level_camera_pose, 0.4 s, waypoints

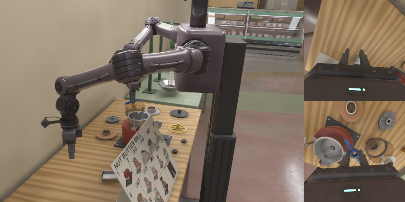R -93 571 1437, -1 100 0, -32 0 95, 26. L -300 607 932, 0 100 0, -19 0 98, 30. Base. Camera 780, 1 37 93, 100 -3 0
R477643609499600500468500595026 L425652483500600500481500598030 B500500500

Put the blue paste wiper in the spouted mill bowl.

R486641587500600500427500568000
